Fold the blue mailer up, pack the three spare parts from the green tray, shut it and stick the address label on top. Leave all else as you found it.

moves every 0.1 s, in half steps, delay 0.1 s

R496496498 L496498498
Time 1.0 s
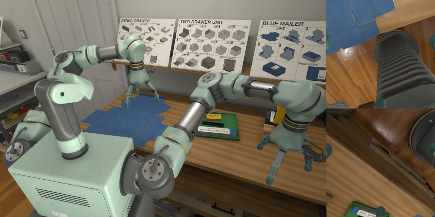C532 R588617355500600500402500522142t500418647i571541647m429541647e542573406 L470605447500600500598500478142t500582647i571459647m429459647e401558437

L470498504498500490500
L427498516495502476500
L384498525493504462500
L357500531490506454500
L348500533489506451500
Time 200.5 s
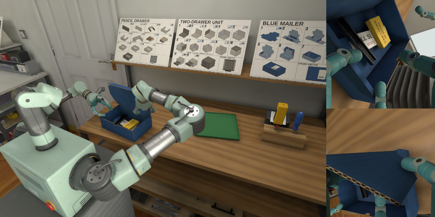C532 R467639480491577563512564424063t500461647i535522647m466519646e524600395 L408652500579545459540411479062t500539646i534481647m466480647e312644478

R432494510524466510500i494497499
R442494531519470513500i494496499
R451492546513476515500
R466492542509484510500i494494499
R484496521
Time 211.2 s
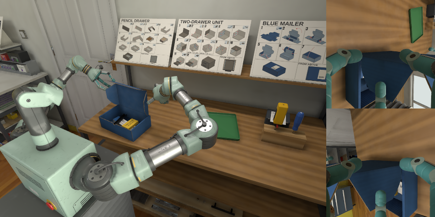C532 R484626484462564567508575434062t500461647i534520647m466520647e532605381 L408627535577564491564425518063t500540647i533480647m466480647e329623488

R439500499496472489500 L521498442508522506500
R441500496498470486500 L521500443512526507500
R441504494497468483500 L520502450511528509500
R439508495494466480500 L522502455510528511500m499500500
R442512488500472480500 L521504457510526513500
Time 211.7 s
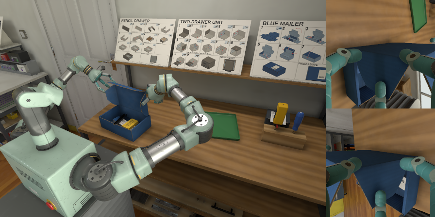C532 R475627484457568560523572435063t500460647i535520647m466520646e529603387 L411627527573567485568427506063t500540647i534480647m466480647e329623488

R452514479511478481500 L517504462510522513500
R464516469523488482500 L508508462514518504500
R473516462533492484500m498500501 L497510462518512493500
R476518461537494486500 L487514459523508482500
R476522461537494486500t500501499 L479516458527506475500m499502500e438564477
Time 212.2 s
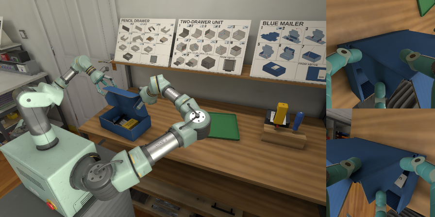C532 R466630481458569559541572444064t500460647i535520647m466520646e528602388 L413629520567572481572431490064t500540647i534480647m465479647e330622488

R477524464534494487500m499499500 L476518461527506473500m499503499e434566471
R478524466532492486500 L478520462527506473500e438566468
R480526467532492486500 L478520466527506475500
R481528470534490487500 L480522467527506475500
R482530470534490487500 L481524468527508475500
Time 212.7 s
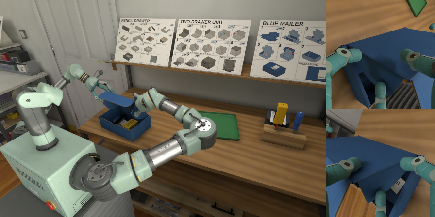C532 R462634476461558571551578464065t500459646i535520647m465520647e532607382 L410633513577563490559423474063t500540647i534480647m466480646e317633483

R482532470531490483500t500502500 L483526469527508475500
R483534469525490478500 L483528469528510477500
R483534469518490475500m499499499 L484530471529510480500m499501501
R487528470500494476500t500503500e494482508 L482532470530510487500
R490514474485498480500 L481534470528510495500m500502501
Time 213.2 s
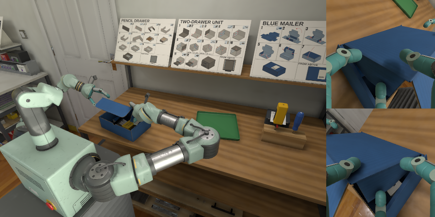C532 R459640470463549579562577482065t500459646i535520647m465520647e534615379 L406638508586551495544421457064t500540647i534480647m465480646e305642475

R498490479480502485500 L482526472522506510500
R505468483t500503500m500499500 L484516478512500523500m500501500
R508448486 L489506486505498524500
R509436489t500501500m501499501
R506438492496502498500t500498500 Lm500499500
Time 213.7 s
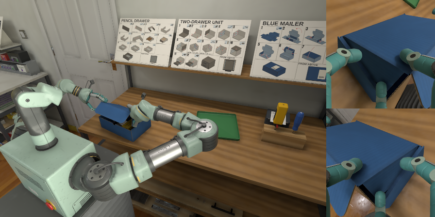C532 R458640467468558575569569476063t500462647i535520647m464520646e533606379 L403643504583555500546430446063t500540647i534480647m465481647e300641471

R500448496495504498500m501500500 Lt500500499
R493458497489508495500
R486464496485512495500m500501500
R480468496480518491500
R473470497476522490500
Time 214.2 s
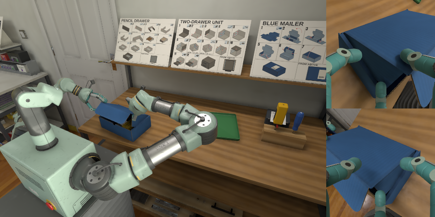C532 R458630466471562573569566471063t500460647i535520647m466519646e531597380 L402643504581558500549431446064t500541646i534480647m465481647e300640472

R468472499473528488500
R463472499472530485500 Lt500499500
R461474500471534483500
R459476499471536481500
R456478500471538481500e387408557
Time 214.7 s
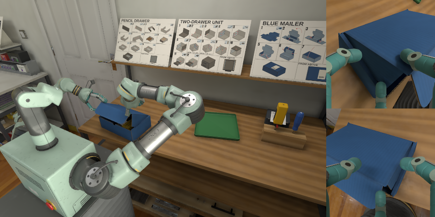C532 R453626466488576564567554449064t500460647i535520647m465520647e519582390 L402643504581558500549431446064t500541646i534480647m465481647e300640472

R454480501474538480500
R452482505476536481500
R449484506480534480500
R450486509484530482500 Lt500498501
R451488511487526485500
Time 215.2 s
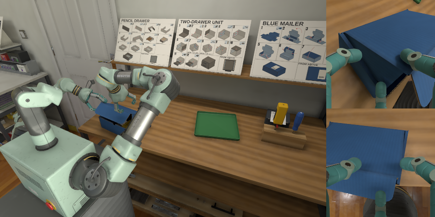C532 R445623467512586550557535426064t500460647i535520647m465520647e497566400 L402643504581558500549431446064t500541646i534480647m465481647e300640472

R452490516490520489500
R454494519491514491500
R451506527491508496500 L502498496t500498499
R449518532490504502500
R444538543485502509500
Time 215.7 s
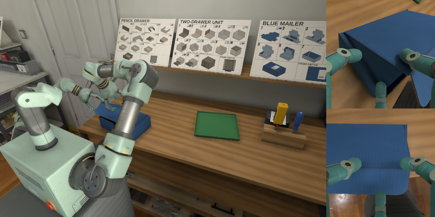C532 R436622470525588540549524416064t500460647i535520647m465520647e479561407 L402643504581558500549431446063t500540647i534480647m465481647e300640472

R441550548482500512500
R454546541484500511500
R470528524
hold
hold
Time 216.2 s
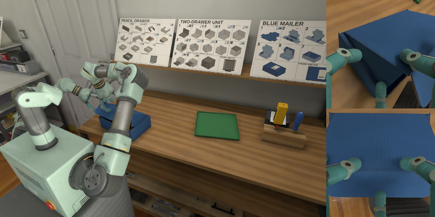C532 R426630479521593531547518414064t500460647i535520647m465520647e470568417 L402643504581558500549431446063t500540647i534480647m465481647e300640472

hold
hold
R504510502494500504500t500497500i503501500m498501500
R507522505487500510500 L496496500
R509534509481502513500 L471486516
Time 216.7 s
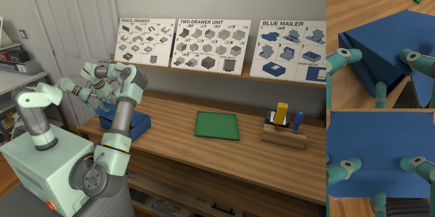C532 R425630479520593530547518414065t500460647i535520647m465520647e470568418 L402643504581558500549431446063t500540647i534480647m465481647e300640472

R509538509479502513500 L449482532499502502500
R507528505484502511500m499501500 L440504541493510510500
R504516502 L451540537486522518500t500500499
L471580526479532523500t500501500
L490598517476536524500
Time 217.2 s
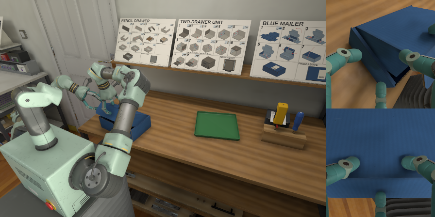C532 R426636480513597519545512411069t500457646i537521647m463521646e471574421 L394644509579561495549432446062t500539646i534480647m465481647e299638471

R503500499m499500500 L508590501483526519500
L523570488490516513500
L523550482
R500498496503500497500 L517538486
R504506502515500491500 L508524492500500500500
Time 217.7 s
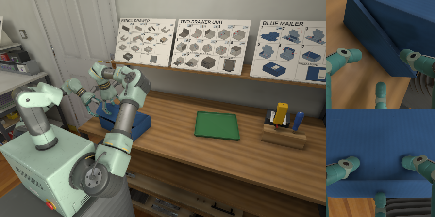C532 R427637480512597519545512411070t500457646i538521647m462522646e472575421 L395660510569568476548432446063t500540646i534480647m465481647e307641476

R507514510524500485500
R517522525516500489500 L502504496
R526524535503500497500
R520528524503500497500m501500500
R507532505516500489500
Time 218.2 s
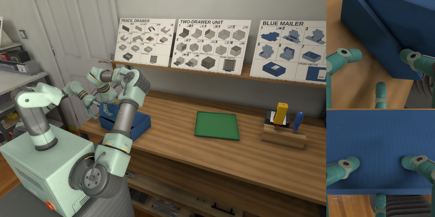C532 R428639483518595527546516412071t500457646i538521647m461523646e471575422 L396663509569568476548431446063t500540646i534480647m465481647e307643476

R494534484530500481500m504498501
R485536474536500477500
R482538470540500474500m505497501
R482538470536498477500m505497500
R485528474
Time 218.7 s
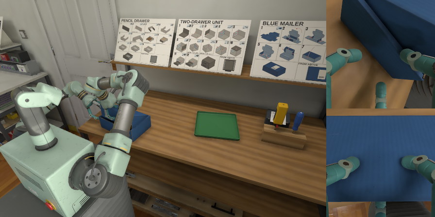C532 R428646483528587540547524415071t500457647i538521647m461522647e469575422 L396664509569568476548431446063t500540646i534480647m465481647e307643476

R489516480508498497500i498501499
R494506484490500509500
R496500489478500516500i497502499
R497498492469500521500m504498499
R497498492465500524500i496502500m501500500
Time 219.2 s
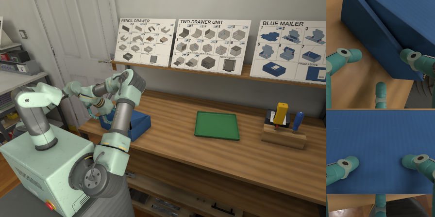C532 R426649480530584545549527417070t500456647i539520646m464521647e467575423 L396664509569568476548431446064t500540646i534480647m465481647e307643476

R497502492463500525500t500501500m498501500
R499506493463500525500i495502500 Lt500499501
R499512493461500524500
R500518496460500526500
R500524496459500528500i495502500 Lt500499500
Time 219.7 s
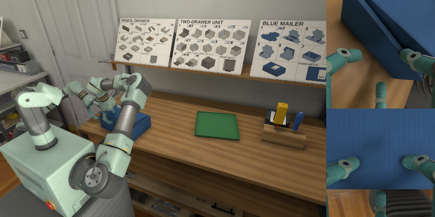C532 R425650478516596524546514412070t500457647i538522646m464521647e473580424 L396664509569568476548431446063t500540647i534480647m465481647e307643476

R501526498461500529500
R502524496471500522500i496501500
R501520498i497500500
Ri498499500
R500506496497502501500i499499500
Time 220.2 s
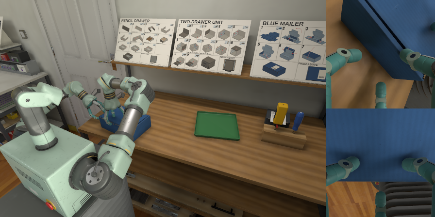C532 R425655477500600501545501410069t500457647i535523646m463521647e475588428 L396664509569568476548431446063t500540647i534480647m465481647e307643476

Lt500499499
R501500498i500499500
R501500498
hold
Ri501499501
hold
R501494498t500504500i497497501m504498500 L499494497t500496500i496502500m504502500
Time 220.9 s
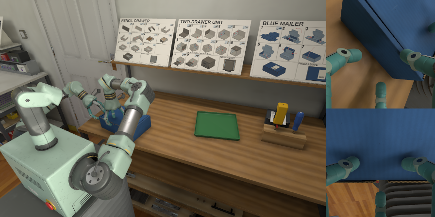C532 R425656477500600500544500410069t500457647i536522646m463521647e475589428 L396664509569568476548431446063t500540646i534480647m465481647e307643476

R501468498t500512500i490493500m510494500 L495478502t500489501i489506500m511506500
R501438498502498501500t500512500m511494500 L487458505
R501418498t500512500i489493500m511494500 L484440506t500498500i489506500m511506500
R502414496t500512500i489493500m511494500 L485430504t500496499i496502499m504502499
R505426493t500512500i489494500m511494500 L492424503498500504500t500487496i486508494m514508494
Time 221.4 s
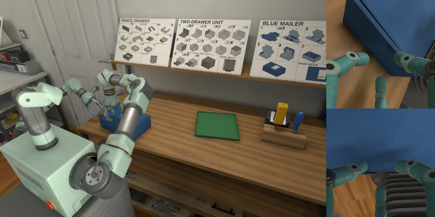C532 R425648478500600500544500410042t500471647i525515647m475515647e474585427 L394658510569568476548432446041t500532647i523487647m477487647e307641476

R509438489503502499500t500512500i488493500m511493500 L497422501498502510500t500490500i496502500m505502500
R516450483505504498500t500503499i495497498m504497498 L503418499494506519500t500495498i492505497m508505497
R526454476508506497500t500509496i487493494m512493494 L505418498491508525500t500489495i483510491m518510491
R535458465511510496500t500503499i498499499m502499499 L506436496491506520500t500500501i501500501m499500501
R543458458514512493500t500506498i492496497m507496497 L504460495t500493498i494504497m506504497
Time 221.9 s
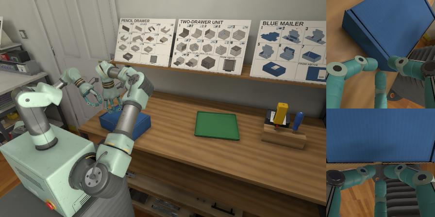C532 R427637475501600503543502410011t500485645i510506644m488507644e475578423 L393644511562573472553434446008t500517643i508495641m492495641e312632480

R553462449518514493500t500509496i489494494m511494494 Lt500506504i511493506m489493506
R558464443521516492500t500499502i502501502m499501502 Lt500503502
R568470436525518493500t500498501i501500501m498501501
R577474429527520492500t500498501i500500501m500501501
R585478422530522491500t500499501i501501501m499501501
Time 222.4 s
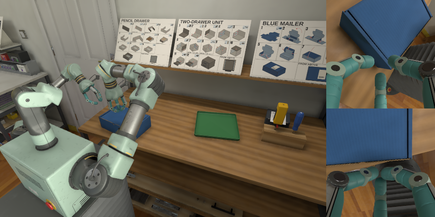C532 R438631466507599516534512407006t500487645i508505644m491505644e486571413 L393641510559575470555435447025t500521646i517490646m483490646e315628483

R592480416534524493500t500505498i494497497m506497497
R597486409536526494500t500510496i489494493m511493494
R597490409537526495500t500499501i504502502m497501502
R573494429528520497500t500499501i500500501m500500501
R543496458t500496502i505504503m496503503
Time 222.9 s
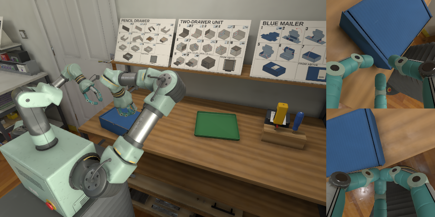C532 R455628451516592536520533408002t500490645i507504644m492504644e504566394 L394641510559575470555435447026t500521646i518489646m482489646e315628483

hold
R504498495501502498500m497502502
Rt500499501i502501501
hold
hold
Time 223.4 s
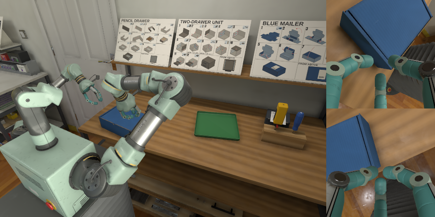C532 R459628448518590539517537408009t500487646i511507646m489506647e508566388 L393641511559575470555435447026t500521646i518489646m482489646e315628482

hold
R502498496 L502494496
L502494496
R502498496
hold
hold
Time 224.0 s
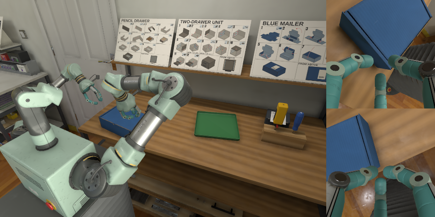C532 R459628447518590539517536408010t500487647i511507647m489506647e508566388 L394641510559575470555435447026t500521646i518489646m482489646e315628483

B501498497
B504493490
B509485480
R508500497 L508496497501500503500 B515475468
B519466457
B523458447
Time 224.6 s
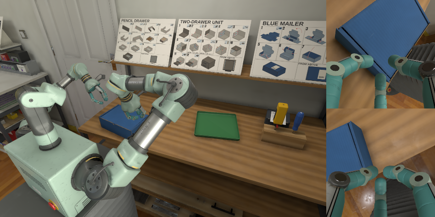C532 R468627444520590538512536408010t500487647i511507647m489506647e516566382 L406640510558575467552435445026t500521646i518489646m482489646e327628487

B526452438
B530446431
B532441424
L500498496 B533436420
B534433416
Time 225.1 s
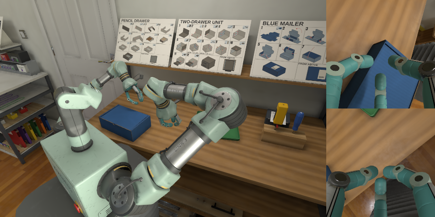C532 R512628425528590533492536407010t500487647i511507647m489506647e544566354 L465640503549575456540436434026t500521646i518489646m482489646e383627497

B535432415
B535432414
B534434416
B533437420
B531441425
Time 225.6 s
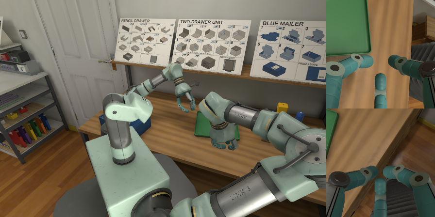C532 R562628385536590524466536413010t500487647i511507647m489506647e572566308 L540641473534575444519436426026t500521646i518489646m482489646e458627491

B529445431
B526452438
B522459447
B518467458
B514476469
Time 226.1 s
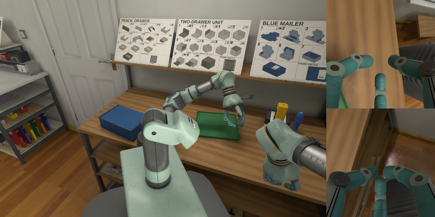C532 R592628344540590515447537424010t500487647i511507647m489506647e583566268 L590640434520576438502436423026t500521646i518489646m482489646e515627471

B509485480
B504493490
hold
hold
hold
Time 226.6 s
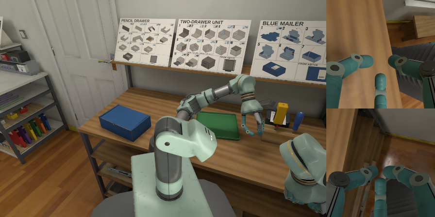C532 R598628331541590513442537427010t500487647i511507647m489506647e585566255 L602640422516576436496436423026t500521646i518489646m482489646e530627463

hold
hold
hold
hold
hold
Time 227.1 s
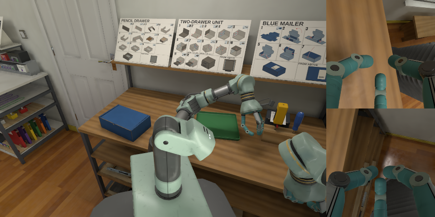C532 R598628332541590512442536427010t500487647i511507647m489506647e585566256 L602641422516575436497436423026t500521646i518489646m482489646e530628463

hold
hold
hold
L512502523501494487500
L525508548505486474500
L536514573505480463500
